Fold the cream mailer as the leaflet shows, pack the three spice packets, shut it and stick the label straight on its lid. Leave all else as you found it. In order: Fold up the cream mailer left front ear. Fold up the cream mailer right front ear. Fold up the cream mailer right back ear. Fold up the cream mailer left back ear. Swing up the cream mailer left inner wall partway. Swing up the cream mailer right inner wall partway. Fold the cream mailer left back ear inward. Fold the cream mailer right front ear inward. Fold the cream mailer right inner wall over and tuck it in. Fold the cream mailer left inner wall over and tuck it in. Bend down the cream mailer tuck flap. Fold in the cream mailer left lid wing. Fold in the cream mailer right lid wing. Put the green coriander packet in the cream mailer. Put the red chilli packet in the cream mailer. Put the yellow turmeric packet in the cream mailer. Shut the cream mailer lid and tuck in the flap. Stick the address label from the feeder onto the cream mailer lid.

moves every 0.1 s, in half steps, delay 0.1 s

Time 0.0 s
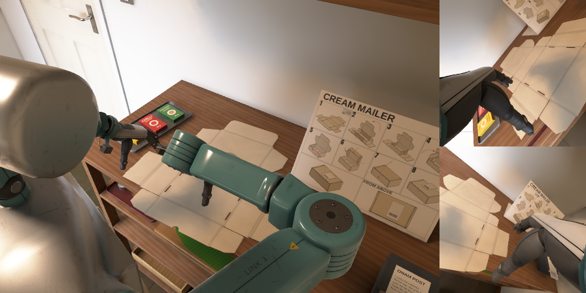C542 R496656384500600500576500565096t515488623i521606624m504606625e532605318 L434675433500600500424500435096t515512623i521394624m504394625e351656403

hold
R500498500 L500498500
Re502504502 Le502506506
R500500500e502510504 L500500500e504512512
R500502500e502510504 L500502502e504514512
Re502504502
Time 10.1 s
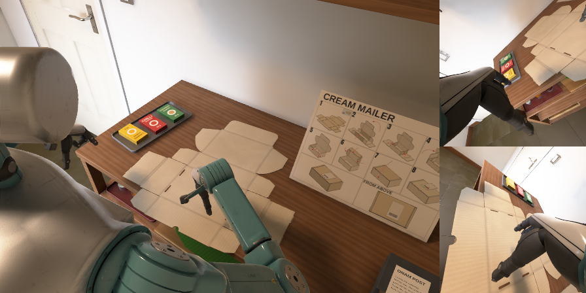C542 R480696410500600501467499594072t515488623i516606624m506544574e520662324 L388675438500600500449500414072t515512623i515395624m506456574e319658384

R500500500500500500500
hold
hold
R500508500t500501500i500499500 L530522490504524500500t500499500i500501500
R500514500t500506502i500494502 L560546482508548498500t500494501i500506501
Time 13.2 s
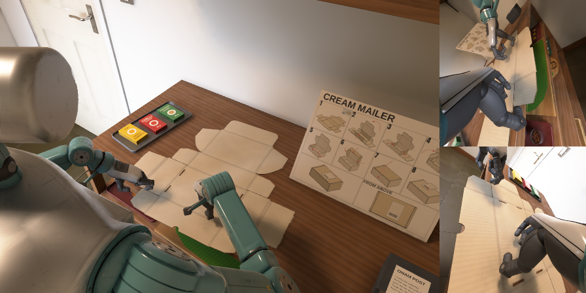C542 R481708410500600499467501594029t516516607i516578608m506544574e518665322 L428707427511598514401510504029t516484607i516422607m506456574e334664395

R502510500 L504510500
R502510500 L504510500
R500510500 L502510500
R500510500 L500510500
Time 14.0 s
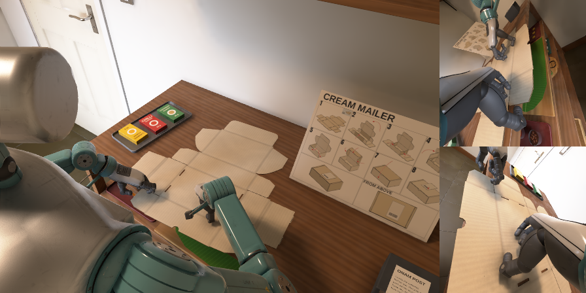C542 R481712410500600500467500594029t516516607i516577607m506544574e517666321 L428712427511598514401510504029t516484607i516422607m506456574e335666394

R500500500 L500498500
hold
R500500500
hold
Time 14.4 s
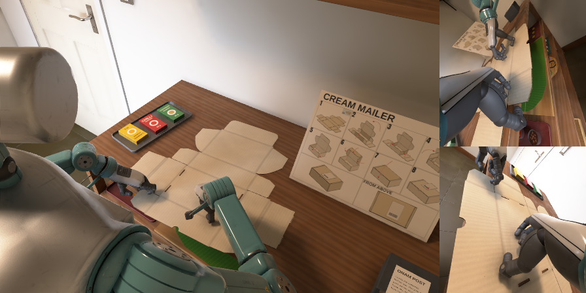C542 R481712410500600500467500594029t516516607i516578607m506544574e517666321 L428712427511598514401510504029t516484607i516422607m506456574e335665394

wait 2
R500506500 L500502500500502500500
R500512500i500501500 L500504500
L504504498
R500512498 L510502496
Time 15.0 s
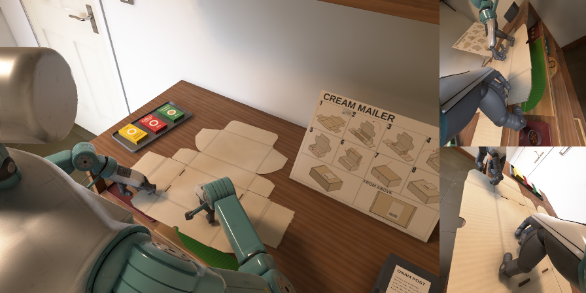C542 R481712410500600500467500594029t516516607i516578607m506544574e517666321 L429712427511598514401510505029t516484607i516422607m506456574e335666394

L514502494
L514500494
L510496496
L506492498
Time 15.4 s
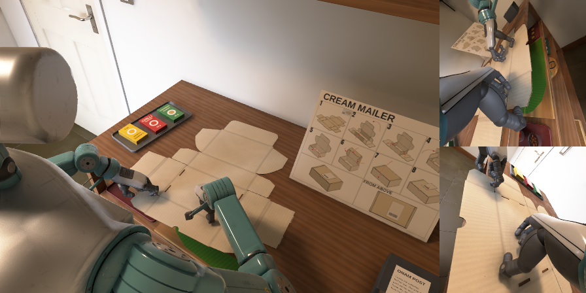C542 R481712410500600500467500594029t516516607i516578607m506544574e517666321 L431712426511598514401510505030t516485607i516422607m506456574e337667394

L506484498
Ri499501501 L506476498
R500512500 L510468496
L514464494t501498499
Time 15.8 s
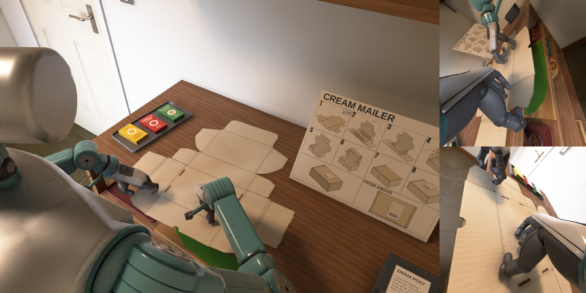C542 R481712410500600500467500594029t516516607i516578607m506544574e517666321 L431708425511598514401510505031t515485607i516422607m506456574e337666395

L518462490
L524460486
Ri499501502 L532462482
L538466480498498500500
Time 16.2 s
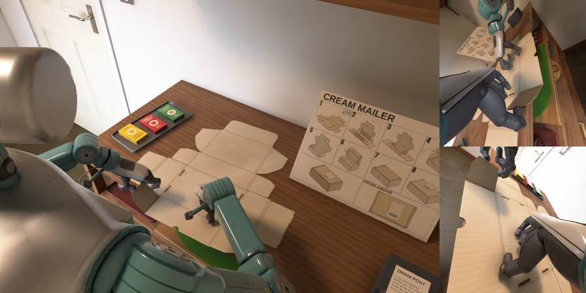C542 R481712410500600500467500594029t516516607i516577607m506544574e517666321 L435699423511598514401510505029t515484607i516422607m506456574e340667397

Rt501499501 L546474476498490500500
L550484476500482500500
Ri499502501 L550494474500480500500t501500500
L550504474500480498500
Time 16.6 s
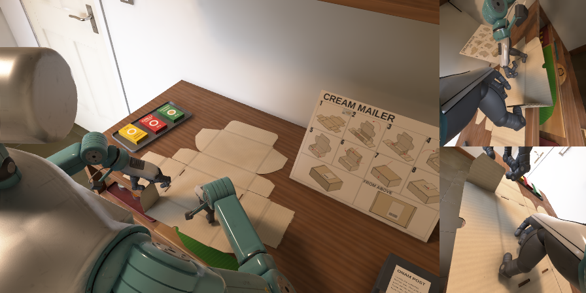C542 R481712410500600500467500594029t516516607i516577608m506544574e517666321 L445695418509599514401510495029t516483606i516422607m506456574e351672395

L546516476500480498500
Ri499503501 L540526480500480500500t501501500
L532534486500480500500
L524538490500482500500
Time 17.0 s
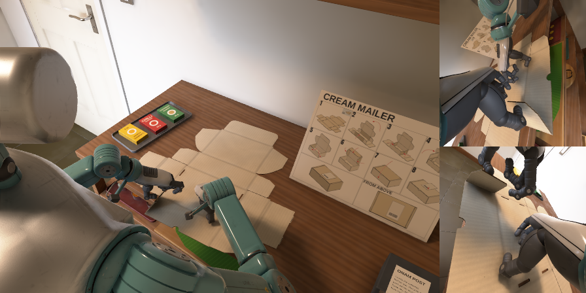C542 R481712410500600500467500594029t516516607i516577608m506544574e517666321 L453700413508599516402510481029t517483607i516422607m506456574e360677388

L514540494500488500500
Rt501500500 L508538496500494500500t500501500
Ri499503501 L506532498
L504524500500498500500t499501500
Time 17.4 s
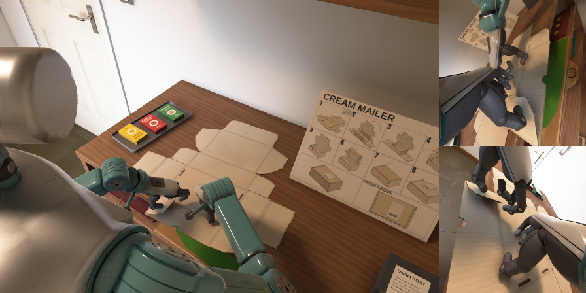C542 R481712410500600500467500594029t516516607i516577607m506544574e517666321 L456708412506599516404510475030t517484607i516422607m506456574e361679383

L502514502
Rt500499500i499503501
hold
hold
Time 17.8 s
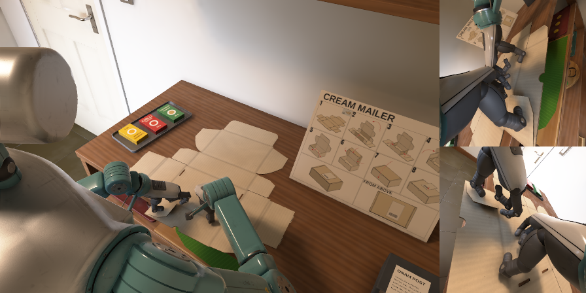C542 R481712410500600500467500594029t516516607i516578607m506544574e517666321 L456709412506599516404510474030t516484607i516422607m506456574e361679382

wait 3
Ri499504501
hold
Lt499500500
hold
hold
L494466506500504500500
Ri500502502 L486432510500512500500
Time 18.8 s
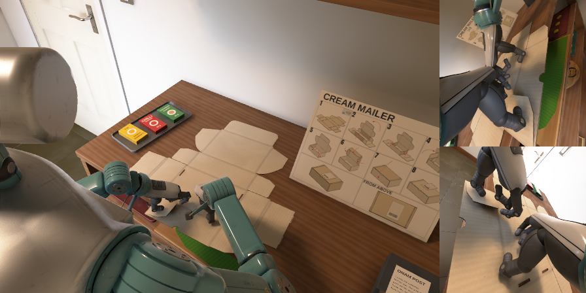C542 R481712410500600500467500594030t516516607i516579607m506544574e517666321 L455707413506599516404510475030t515484607i516422607m506456574e361679384

Rt501499500 L468414520500522500500
R500510498 L452416526500530500500t501500500
R502496498500502500500 L456432524500526500500
R506480494500500500500i499502501 L476456518498514500500
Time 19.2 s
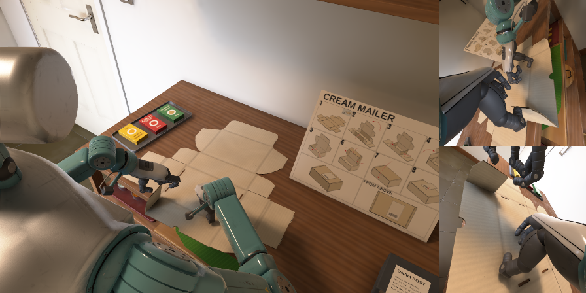C542 R481712410500600500467500594030t516516607i516579608m506544574e517666321 L448691417509598515401511491030t516484607i516422607m506456574e356674393

R524474474506494498500i499500500 L518494514490500506500
R544480448510488494500t499500500i500498499 L558530514484492510500
R554486434510486494500 L578548514482488512500
R556486434512484494500 L576556514484488510500
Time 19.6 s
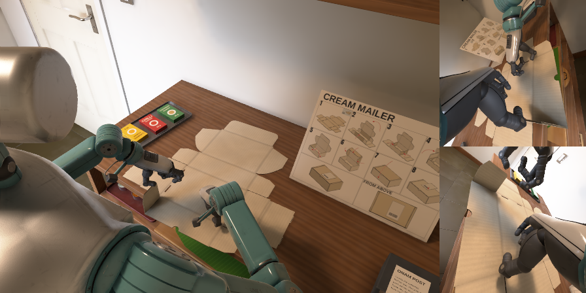C542 R489707401503600506461496592031t516516607i516579608m506544574e525662310 L456694420503600506401504489030t516484607i516422607m506456574e366672399

R554486436512484494500 L552568510488492506500
R554490436510484494500 L526576504494496502500
R556500440508488496500 L508554502498498500500
R554514450506490496500 L502524500
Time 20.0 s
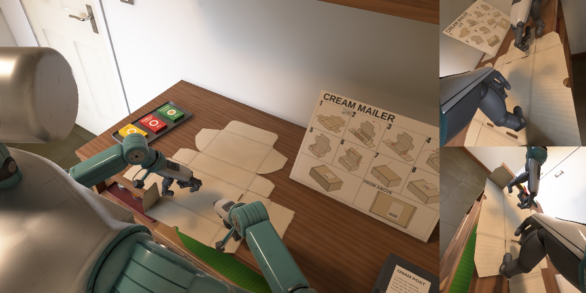C542 R501705388506599514451490587030t516516607i516578608m506544574e533652294 L463707421500600500401500485030t516484607i516422607m506456574e373673397

R534524470 L500520500
R510528490 L500530500
R498528500500500500500 L498532500
R498524502 L500524500
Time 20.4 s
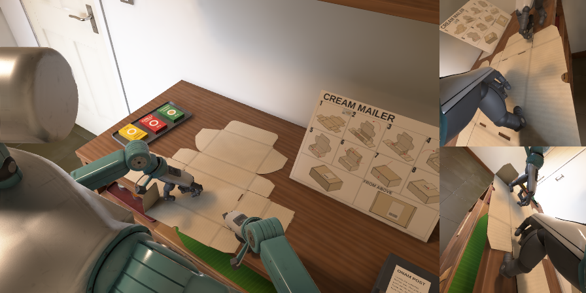C542 R505710384507598516449490585030t516516607i516578608m506544574e535650290 L463711421500600500401500485030t516484607i516422607m506456574e372674396

R494514504 L500512500
R490506508 L500512500
R488502510
R488502508
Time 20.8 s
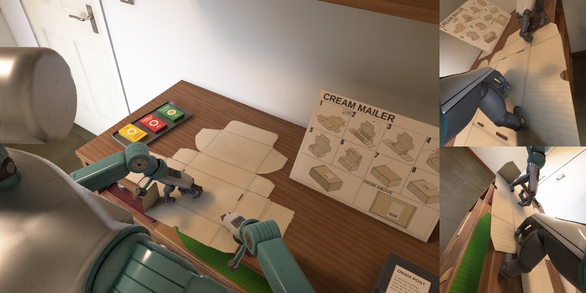C542 R503712386507598516449490585030t515516607i516578608m506544574e533652291 L463712421500600500401500484030t516484607i516422607m506456574e372674396

R492498506t501501500
R494494506
R494484506
R492474506
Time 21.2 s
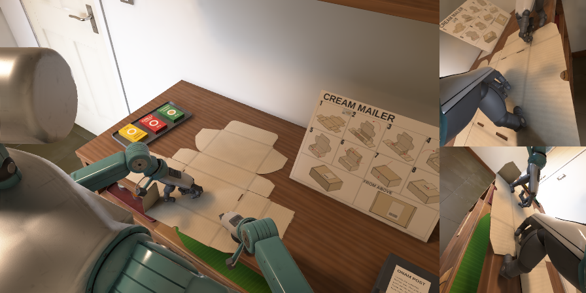C542 R502711386507599516449490585032t515514608i516578608m506544574e533652291 L463712421500600500401500485030t516484607i516422607m506456574e372674396

R490468508t502503498
R486464510t503503498
R480460514
R474460518t503503498
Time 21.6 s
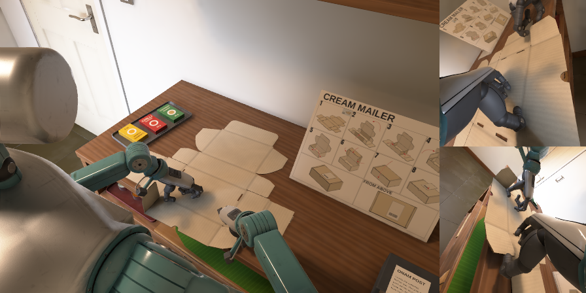C542 R501704387507598516449490585031t515515607i516578608m506544574e534651292 L464712421500600500401500485030t515484607i516422607m506456574e373674396

R466462522
R458466526500504502500 Lt501500500
R454476532500510502500
R452488534500518502500 Lt502500500
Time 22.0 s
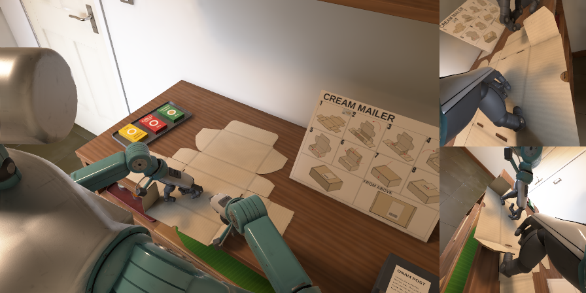C542 R493695391508599515451490587028t517518606i516578608m506544574e532654299 L463712421500600500401500485030t515484607i516422607m506456574e372674396

R452502536502522502500
R454514534502522500500 Li500500501
R460526530500522500500t500498500
R466536526500522500500t499497501
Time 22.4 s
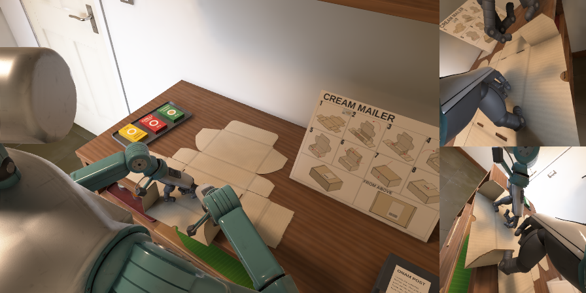C542 R484695397509598515463489592026t518520605i516578608m506544574e526661305 L463712421500600500401500485029t515484607i516422607m506456574e372674396

R472540520502520500500t498496501
R480538516502518500500
R488538510500512500500
R492538506500506500500 Li500499501
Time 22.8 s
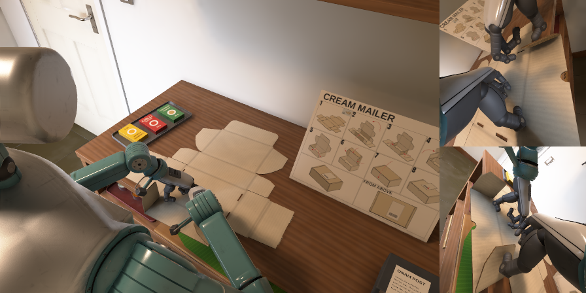C542 R479704401511599513476490597030t516516607i516578608m506544574e515670309 L463712421501600500401501485029t516484607i516423608m506456574e372674396

R496532504
R498524502 Lt502501501
R500512502t499499500
hold
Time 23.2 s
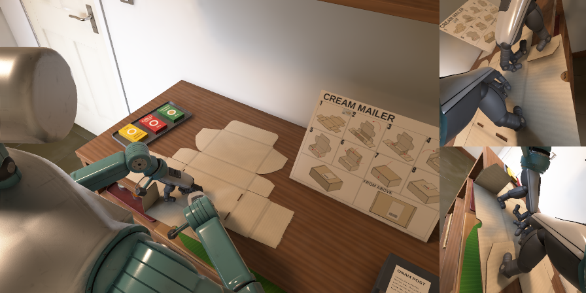C542 R478709402511599513477490597030t516516607i516578608m506544574e513671308 L463712421501600500401501485029t516484607i516423608m506456574e372674396

Li499498500
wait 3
Rt500500499
R502502502 Lt502501500
Rt501500499
R502502502
Rt501500500 Li500500501
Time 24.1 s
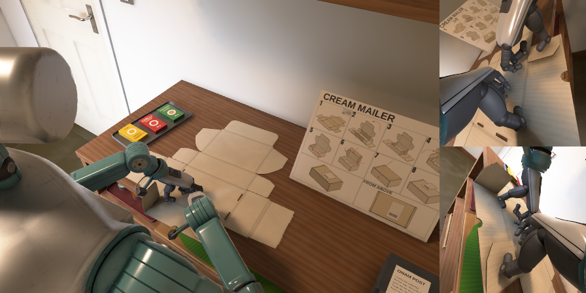C542 R479709402511599513477490597030t516516607i516578608m506544574e513671308 L463712421500600500401500485030t516484607i516422607m506456574e373674396

hold
hold
R508466496500496500500
R516432490500490500500 L498512498
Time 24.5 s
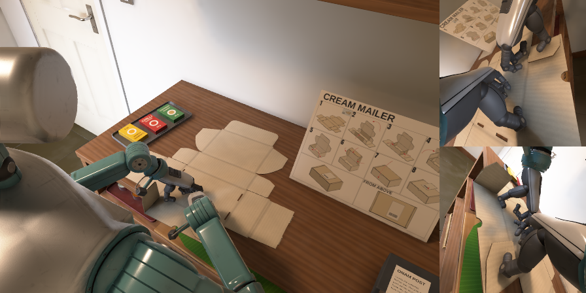C542 R479709402511599513477490597030t516516607i516578608m506544574e513671308 L464712421501600500401501485030t516484607i516422608m506456574e373674396

R534414478500478500500
R546416468500470500500 L498508498t501501500e502504490
R542430472500476500500 L498494498i499500500
R534452486500484500500 L500478502
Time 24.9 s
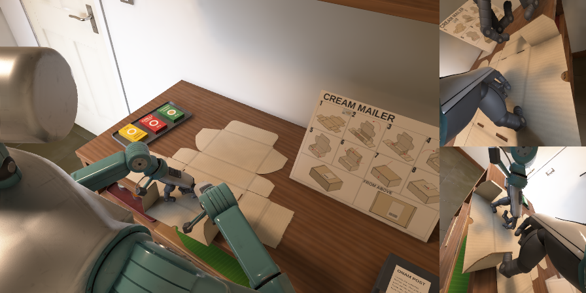C542 R487690396509598516461489591030t516516607i516578608m506544574e527660305 L463712421500600500401500485030t517484607i516422608m506456574e373674395

R548478510498488500500 L514474524i500501500
R572496532498490500500 L528484546t499499500
R588506544500490502500 L536494558
R588508546500490502500 L536496560e536466548
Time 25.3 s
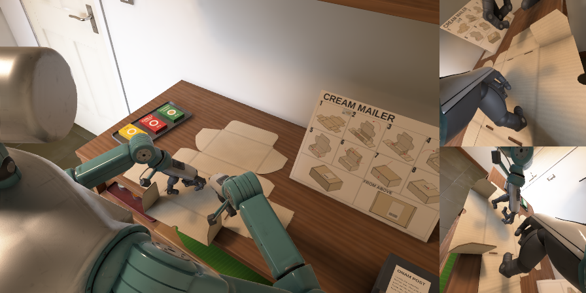C542 R500688401507599515453490588030t516516607i516578608m506544574e533653307 L468708429500600500401500485030t516484607i516422608m506456574e379671400

R582512550500492500500 L536496558e536462548
R576520554500494500500 L534496560
R570530558 L536498558
R566536562 L532496556
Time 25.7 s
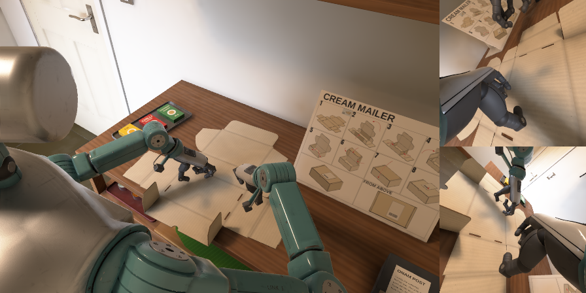C542 R517691412506599516449489585030t516516607i516578608m506544574e534650315 L476707441500600500401500485029t516484607i516423608m506456574e388664409

R560542564 L520498534
R556548562502500498500
R552556558
R544558550
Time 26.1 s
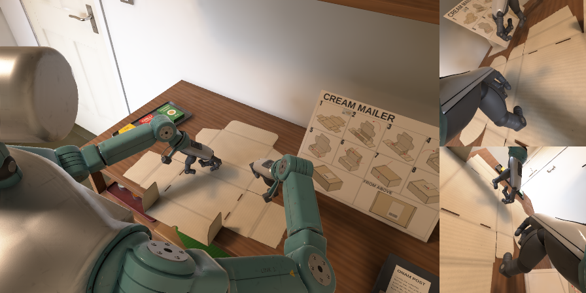C542 R529701425506599516449489585030t516516607i516578608m506544574e529650329 L478707445500600500401500485029t516484607i516423608m506456574e391661410

R526540532500500498500 L500500502
R510518512
R502504500
L500500498
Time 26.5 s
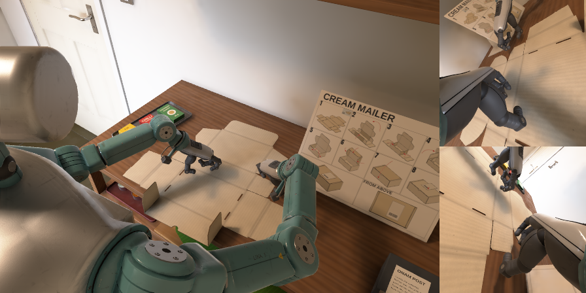C542 R532706430506598516449489585030t516516607i516578608m506544574e525650335 L478707446500600500401500485029t516484607i516423608m506456574e391661410

hold
hold
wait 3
R498500498
hold
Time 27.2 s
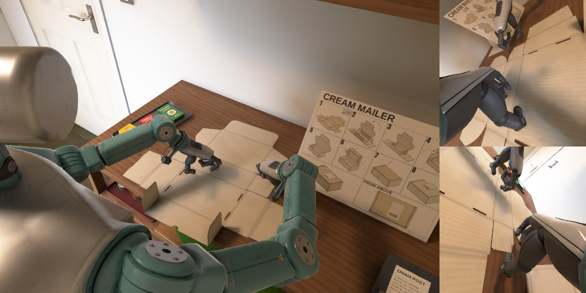C542 R532706429507598516449489585030t516516607i516578608m506544574e526650335 L478707446500600500401500485029t516484607i516423608m506456574e391661410

hold
hold
R500514500 L500516500
R500526500500502500500 L500530500500502500500
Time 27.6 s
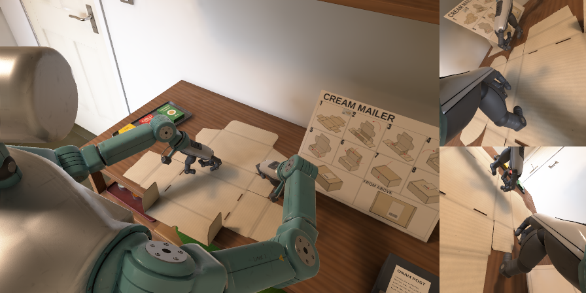C542 R532707429507598516449489585030t516516607i516578608m506544574e525650335 L478708446500600500401500485029t516484607i516423608m506456574e391661410

R498530500 L500532500
R498522500 L500524500
R494512502 L500514498
R492506506 L500512498i500499500
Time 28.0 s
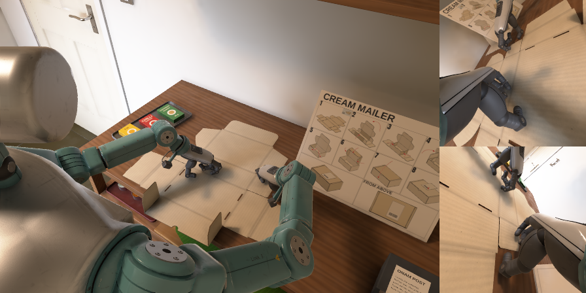C542 R531712429507598516450489586030t516516607i516578608m506544574e523652336 L478712446501600500401501485029t516483607i516423608m506456574e392661409

R488504510 Lt500501500
R488502510t499500500
R492498506
R496494504
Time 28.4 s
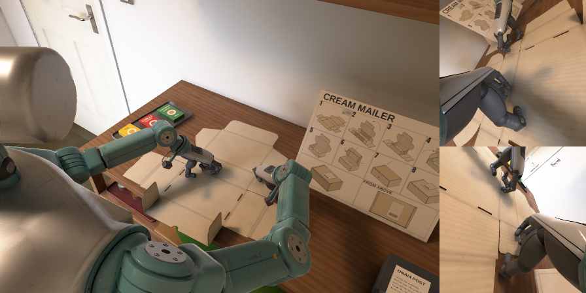C542 R529712430507598516450490586031t515515607i516578608m506544574e523652337 L478712446500600500401500485029t515484607i516423608m506456574e392661409

R496486504
R496476504t501501500
R492468508t501501499
R488464510t502502499 Li500499499
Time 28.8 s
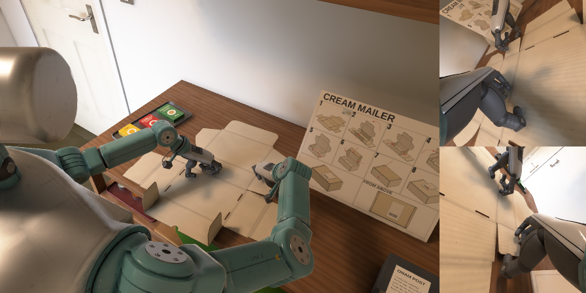C542 R529708431507598516450490586031t515515608i516578608m506544574e524651336 L479712446500600500401500485030t515484607i516423608m506456574e392661409

R482462514 Lt501501500
R476460516 Li500499500
R466462520 Li500500501
R460468524500502500500
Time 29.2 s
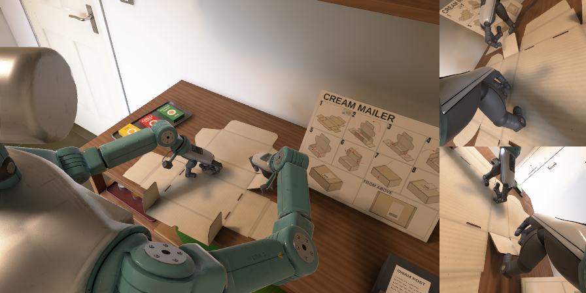C542 R525699433507598516449490586030t515516607i516578608m506544574e525649336 L479712446500600500401500485030t515484607i516421607m506456574e393661409

R454476530500510502500t503502499e496492516 Lt502500500i500501500
R452486534500518502500
R450500534500520502500
R452514534500522500500
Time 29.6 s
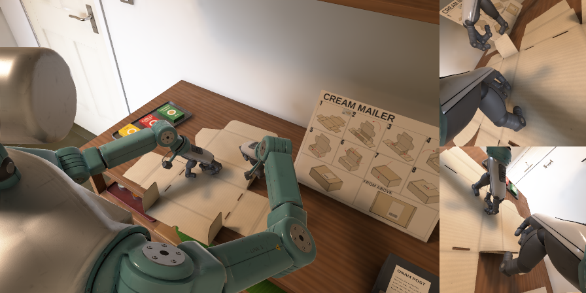C542 R515694440508598515458489590027t517519606i516578608m506544574e523648340 L478712446500600500401500485029t516483607i516422607m506456574e392661409

R460528530500522500500t501498500
R466538526500520500500t500497501
R476546518500520500500t499496501 Lt502502501
R478540516502518500500t499498501
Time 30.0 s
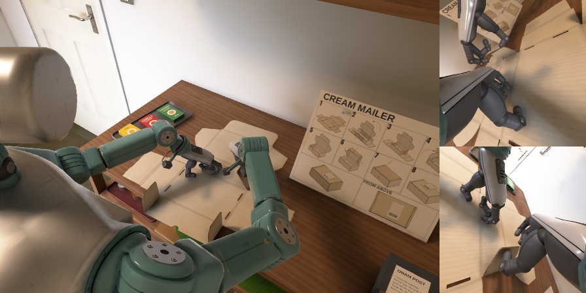C542 R508700445510599514472490596030t518516607i516578608m506544574e517651345 L478712446500600500401500485029t516484607i516422607m506456574e392661409

R486540510500512500500
R492538508500506500500t499499500
R498532504t499499500
R498524502
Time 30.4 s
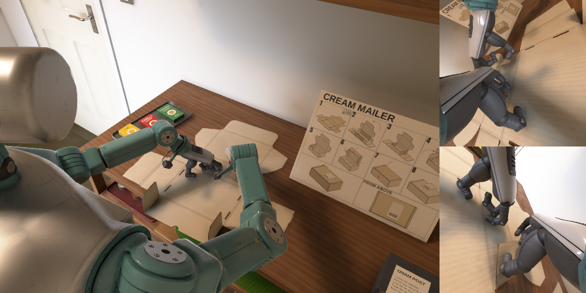C542 R506708446511599513478490597031t516515607i516578608m506544574e512653346 L479712446500600500401500485030t516484607i516422607m506456574e393661409

Rt499500500
hold
R502502500
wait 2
Lt501500500
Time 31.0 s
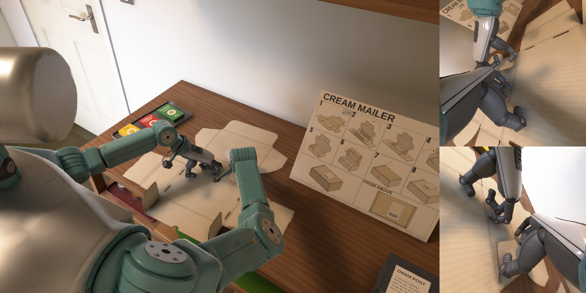C542 R506709446511599513478490597030t516516607i516578608m506544574e512654346 L479712446500600500401500486030t516484607i516422607m506456574e393661409

Rt500501499
R502502502
R502502504
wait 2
Rt500499500
hold
R504484500500498500500
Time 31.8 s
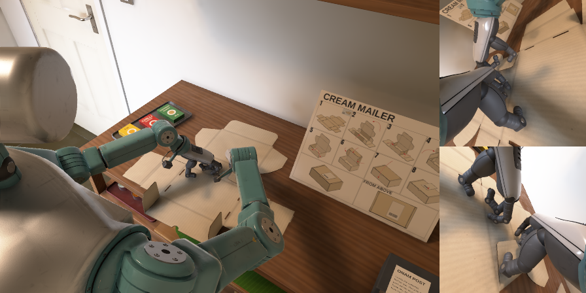C542 R506709447511599513478490597029t516517607i516578608m506544574e511654347 L478712446500600500401500485030t516484607i516422607m506456574e393661409

R508452498500492500500t500499500 Lt502501500
R522424490500484500500
R540412476500472500500
R546422470500470500500 L498502498
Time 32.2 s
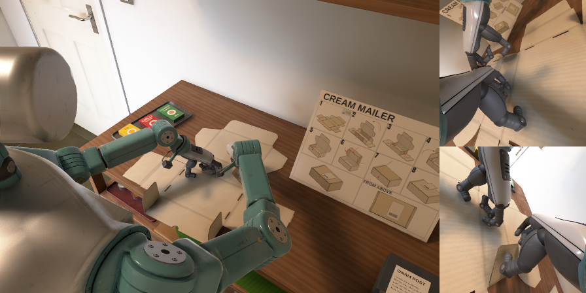C542 R509698445510598514470490595030t516516607i516578608m506544574e519649344 L478712446500600500401500486030t516484607i516422607m506456574e393661409

R536440476500480500500 L496486500500498500500t501501500
R502474482496494504500 L486476518502502498500
R458512484488504508500 L468474546506508494500t499500500
R428542482482510510500 L452482566510514494500
